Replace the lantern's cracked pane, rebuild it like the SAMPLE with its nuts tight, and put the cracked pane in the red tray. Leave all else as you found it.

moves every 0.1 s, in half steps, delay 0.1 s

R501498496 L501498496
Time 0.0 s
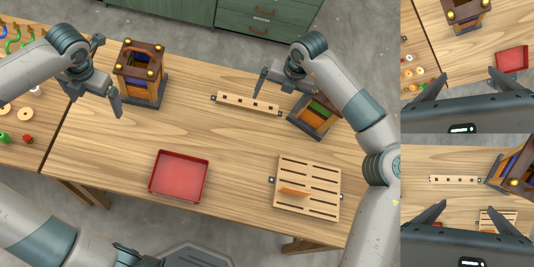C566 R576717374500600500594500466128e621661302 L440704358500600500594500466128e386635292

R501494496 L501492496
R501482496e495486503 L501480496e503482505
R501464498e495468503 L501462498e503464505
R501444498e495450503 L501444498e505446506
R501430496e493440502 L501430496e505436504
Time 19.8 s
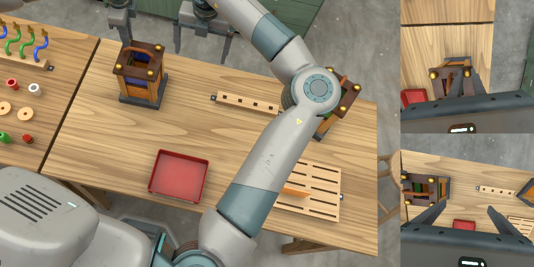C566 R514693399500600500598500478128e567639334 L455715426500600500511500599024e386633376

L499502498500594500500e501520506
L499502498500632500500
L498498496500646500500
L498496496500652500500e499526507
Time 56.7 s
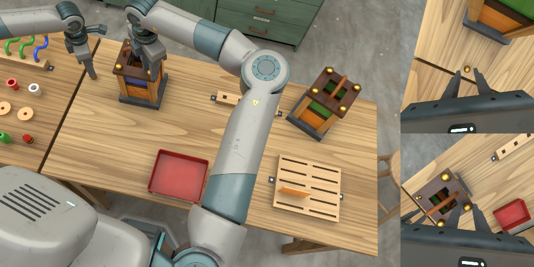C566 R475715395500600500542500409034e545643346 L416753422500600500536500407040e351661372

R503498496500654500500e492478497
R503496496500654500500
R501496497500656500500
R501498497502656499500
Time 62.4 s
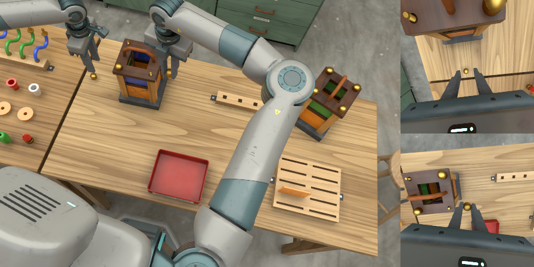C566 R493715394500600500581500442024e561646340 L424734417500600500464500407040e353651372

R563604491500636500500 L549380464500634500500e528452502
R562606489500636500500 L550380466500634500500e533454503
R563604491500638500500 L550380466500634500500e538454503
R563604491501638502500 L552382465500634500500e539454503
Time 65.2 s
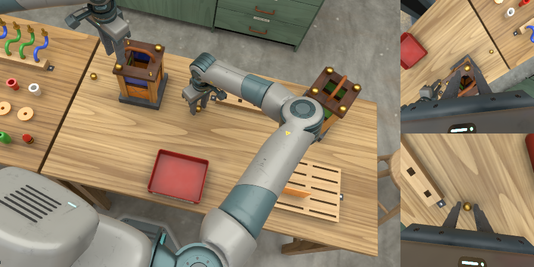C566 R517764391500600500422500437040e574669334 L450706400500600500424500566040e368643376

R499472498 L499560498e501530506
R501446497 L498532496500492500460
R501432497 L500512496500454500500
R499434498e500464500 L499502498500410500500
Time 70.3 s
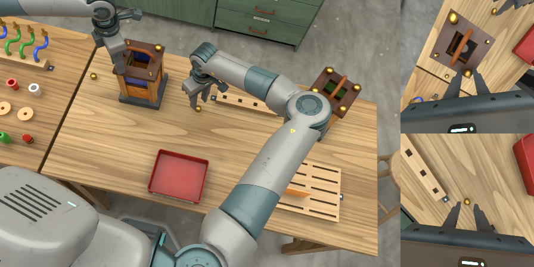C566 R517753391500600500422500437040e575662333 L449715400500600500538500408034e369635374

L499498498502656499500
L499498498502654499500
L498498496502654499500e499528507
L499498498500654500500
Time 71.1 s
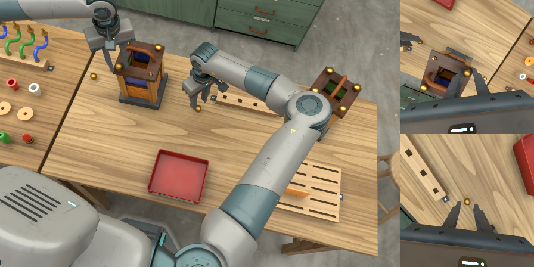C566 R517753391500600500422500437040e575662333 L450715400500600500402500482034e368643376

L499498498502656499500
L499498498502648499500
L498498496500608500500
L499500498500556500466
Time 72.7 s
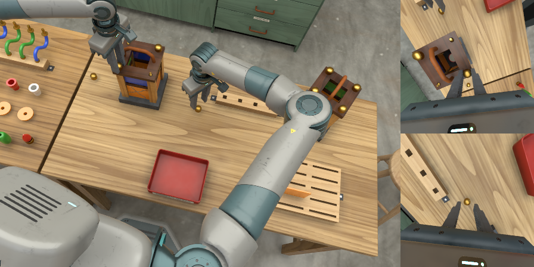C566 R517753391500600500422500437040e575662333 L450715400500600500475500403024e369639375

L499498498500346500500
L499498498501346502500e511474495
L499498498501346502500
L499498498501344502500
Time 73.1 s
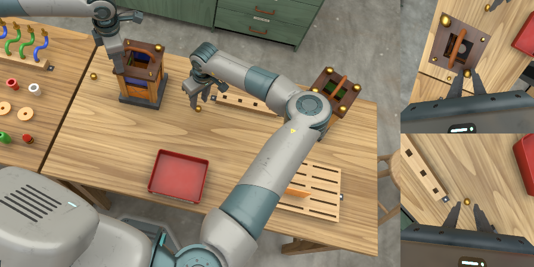C566 R517753391500600500422500437040e575662333 L450715400500600499546499411024e369636374

L499498498501344502500e512472494
L499498498501344502500
L497498499500346500500e514470493
L497498499501346502500
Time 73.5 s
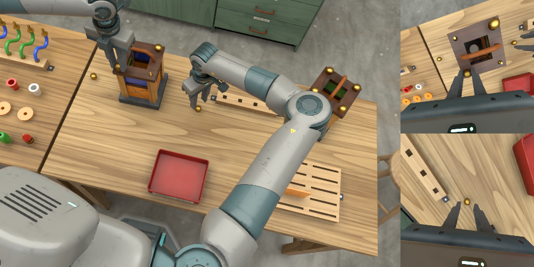C566 R517753391500600500422500437040e575662333 L450715400500600500599500485024e371630372

L497498499501346502500e518466491
L499498498501344502500
L499498498501344502500e521464489
L498498496500352500500
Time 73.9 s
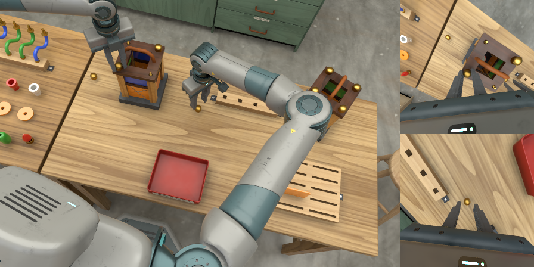C566 R517753391500600500422500437040e575662333 L450715400500600500577500563024e373624371

L499498498500392500500
L499498498500436500500
hold
hold
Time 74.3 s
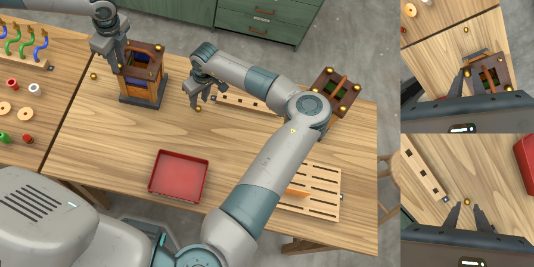C566 R517753391500600500422500437040e575662333 L450715400500600500542500591024e374621370

hold
hold
L499498498500546500510e501512506
L499498498500594500500
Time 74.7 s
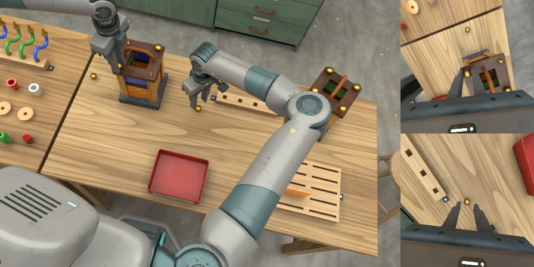C566 R517753391500600500422500437040e575662333 L450715400500600500540500592025e374621369

L498498496500632500500
L498500496500646500500e489540514
L498500496500652500500
L499498498500654500500e493536513
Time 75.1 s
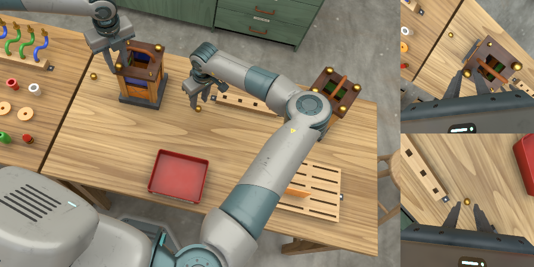C566 R517753391500600500422500437040e575662333 L449715400500600500593500538034e372626371

L499498498500654500500
L499498498502654499500e495534512
L499500498500654500500
L499498498500654500500e496532509
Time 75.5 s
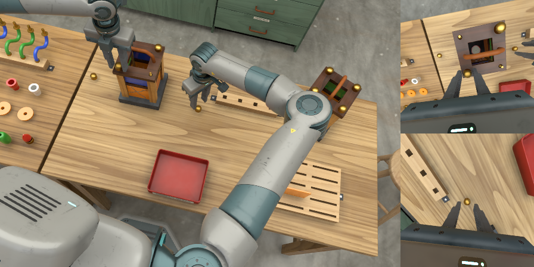C566 R517753391500600500422500437040e575662333 L449715400500600500590500457034e370632373

L499498498500654500500
L499498498500656500500e497530508
L499498498502656499500
L501498497500656500500e499526507
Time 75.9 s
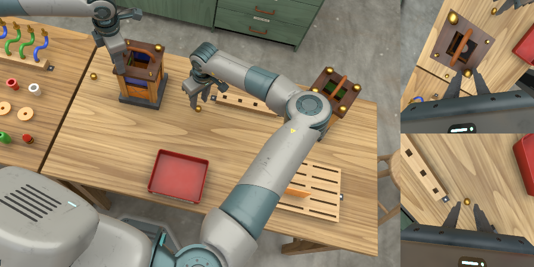C566 R517753391500600500422500437040e575662333 L449715400500600500528500404034e369636374

L499498498500654500500
L499498498500654500500
L499500498500654500500e499528507
L499498498502654499500
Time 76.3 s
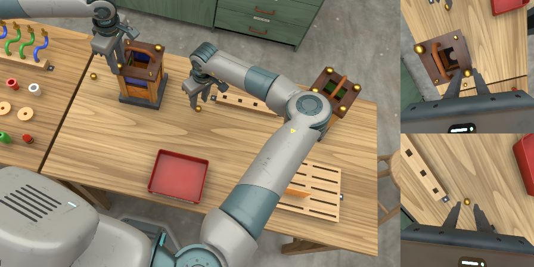C566 R517753391500600500422500437040e575662333 L450715400500600500457500410034e369639375

L499498498502654499500e501524506
L500498496500654500500
L498498496500656500500e503520505
L499500498500656500500
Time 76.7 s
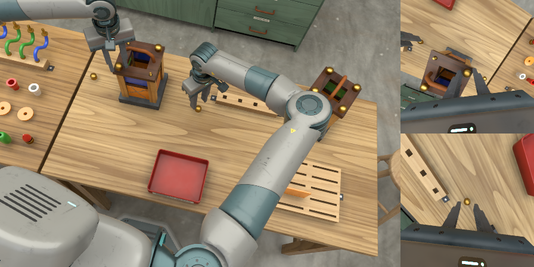C566 R517753391500600500422500437040e575662333 L449715400500600500404500472034e368643376

L499498498500656500500
L499498498500646500500e502518504
L501498497500608500500
L501498497500556500466
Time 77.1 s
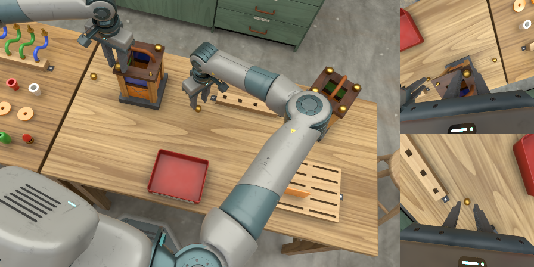C566 R517753391500600500422500437040e575662333 L449715400500600500417500556034e368646376

L501498497500482500500
L499498498500418500500
L499498498500376500500e504488498
L499498498500356500500
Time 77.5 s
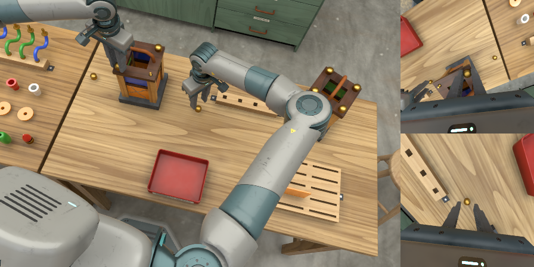C566 R517753391500600500422500437040e575662333 L450715400500600500406500534024e368646376

L499498498500348500500e503480496
L499498498502346499500
L499498498502346499500
L499498498502346499500e505482497
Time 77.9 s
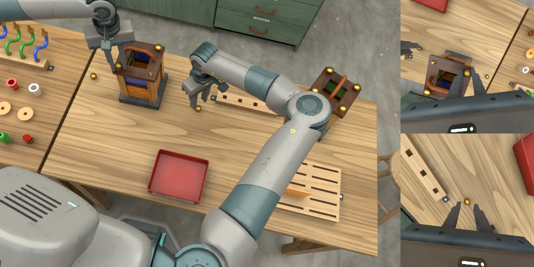C566 R517753391500600500422500437040e575662333 L450715400500600500411500454024e368643376

L499498498500344500500
L499498498500344500500e509474495
L499498498500344500500
L499498498501346502500
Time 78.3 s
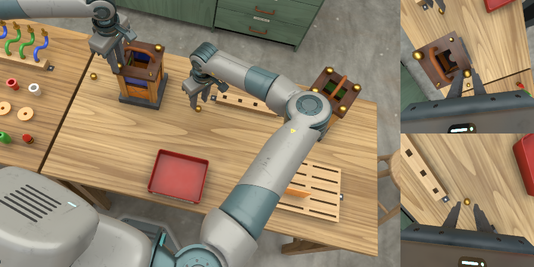C566 R517753391500600500422500437040e575662333 L450715400500600499475500403024e368639375

L499498498501346502500e509476495
L499498498501346502500
L499498498501344502500e511474495
L499498498501344502500
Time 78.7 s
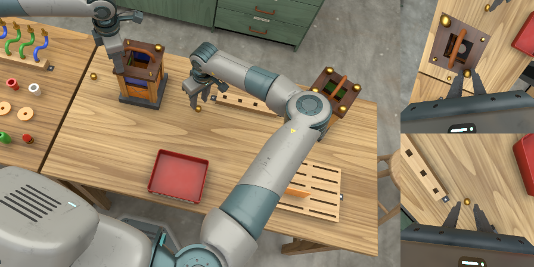C566 R517753391500600500422500437040e575662333 L450715400500600500555499416024e369635374

L499498498501344502500e514470493
L499498498500346500500
L497498499500346500500e514470493
L497498499500346500500
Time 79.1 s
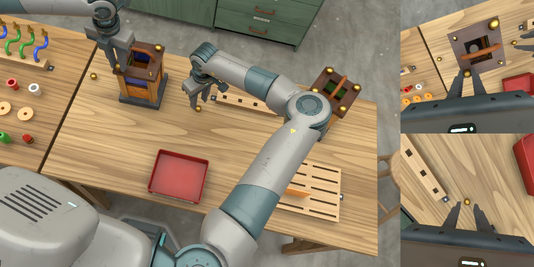C566 R517753391500600500422500437040e575662333 L450715400500600500597500474024e370631373

L497498499501346502500e518466491
L499498498501344502500
L499498498501344502500e521464489
L499498498500352500500
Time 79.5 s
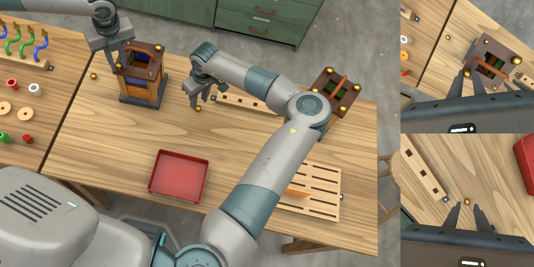C566 R517753391500600500422500437040e575662333 L450715400500600500584500555024e372626371

L499498498500392500500
L499498498500436500500
hold
hold
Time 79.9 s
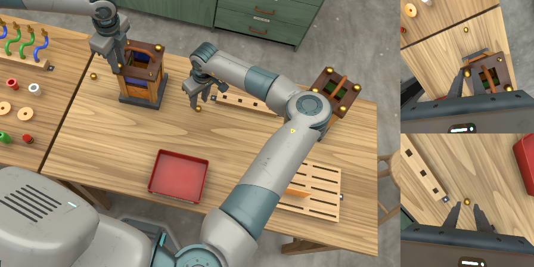C566 R517753391500600500422500437040e575662333 L450715400500600500542500591024e374622370

hold
hold
L498498496500546500510e501512506
L498498496500594500500
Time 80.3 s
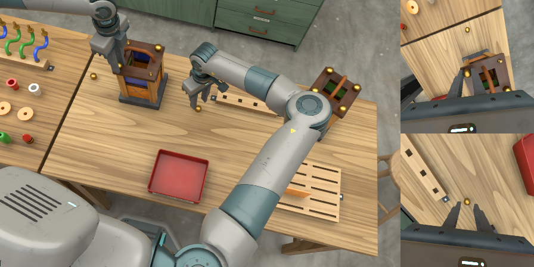C566 R517753391500600500422500437040e575662333 L450715400500600500543500590034e374622370

L499498498500632500500
L499498498500646500500e489540514
L497500499500652500500
L499498498500654500500e495534512
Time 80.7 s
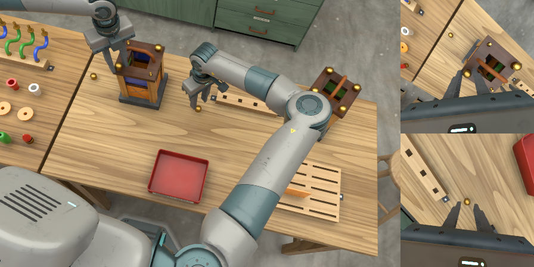C566 R517753391500600500422500437040e575662333 L450715400500600500588500547034e372626371

L499498498500654500500
L499498498500654500500
L498500496500654500500e494532510
L499498498502654499500
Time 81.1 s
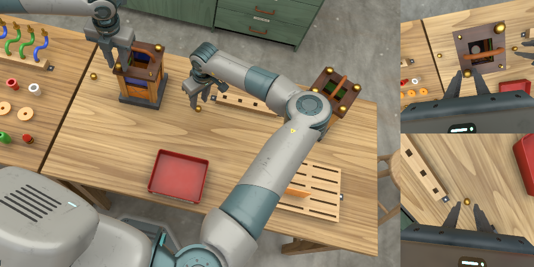C566 R517753391500600500422500437040e575662333 L450715400500600500590500457034e370632373

L499498498500654500500
L499498498500654500500e498532510
L499498498500656500500
L501498497500656500500e499528507
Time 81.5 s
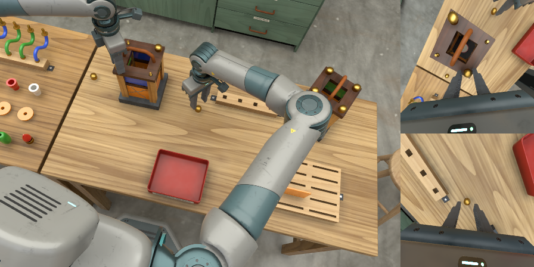C566 R517753391500600500422500437040e575662333 L449715400500600499538500408034e369635374

L501498497502656499500
L499498498502654499500e501524506
L499498498502654499500
L498498496500654500500
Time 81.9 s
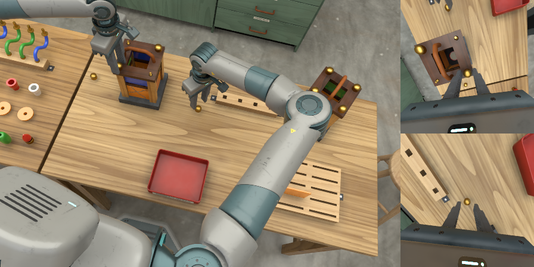C566 R517753391500600500422500437040e575662333 L450715401500600500457500410034e368640375

L498500496500654500500e501524506
L499498498500654500500
L499498498500654500500
L499498498500656500500e503522505
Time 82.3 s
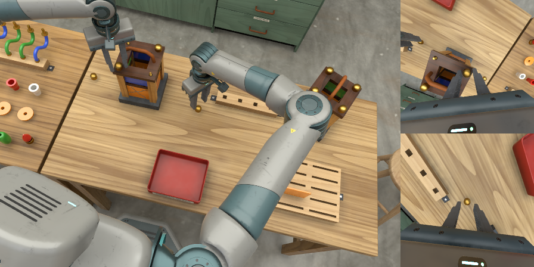C566 R517753391500600500422500437040e575662333 L449715400500600500404500472034e368643376

L499498498502656499500
L499498498500648500500
L501500497500608500500e504512503
L501498497500556500466
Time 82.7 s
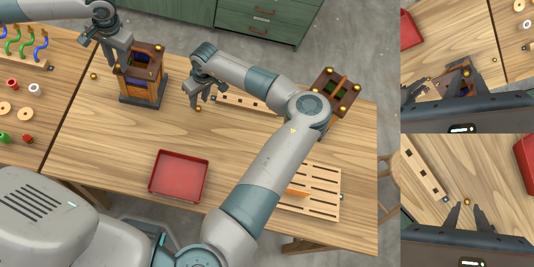C566 R517753391500600500422500437040e575662333 L449715400500600500414500551034e368646376

L501498497500480500500
L499498498500418500500
L499498498500376500500e504486498
L499498498500356500500
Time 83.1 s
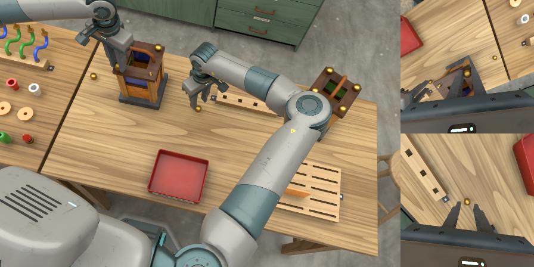C566 R517753391500600500422500437040e575662333 L450715400500600500409500542024e368646376

L499498498500348500500
L499498498500346500500e505482497
L499498498502346499500
L499498498501346502500
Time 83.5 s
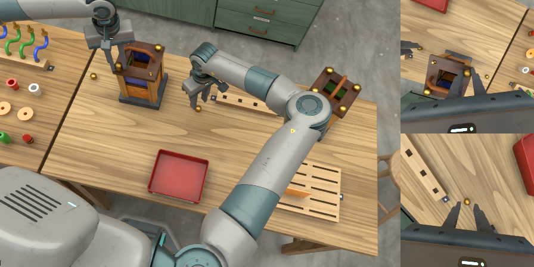C566 R517753391500600500422500437040e575662333 L449715400500600499411500454024e368642375

L499498498501346502500e507480496
L499498498500344500500
L499498498500344500500
L499498498501344502500e509476495
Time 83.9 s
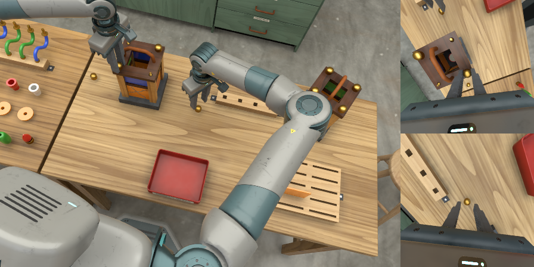C566 R517753391500600500422500437040e575662333 L450715400500600499475499403024e368639375

L499498498501346502500
L499498498501346502500
L499498498501346502500e511472495
L499498498501346502500
